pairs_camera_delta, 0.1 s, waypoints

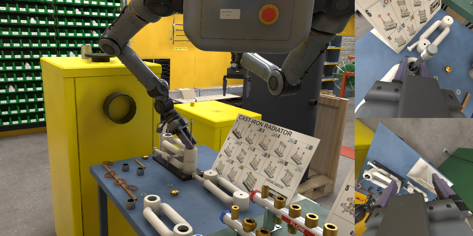R 273 -113 1468, -3 97 26, 98 7 -17, 94. L 59 112 1367, 57 81 -11, -48 22 -85, 33. Base. Camera 608, 3 -97 -26

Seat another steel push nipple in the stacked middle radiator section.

R: position x=+0 y=+0 z=-1 | L: position x=+0 y=+0 z=+0 rotation rx=-0.2 ry=+0.3 rz=+0.3 grip=+12 | base forward=+0 left=+0 turn_left=+0.0
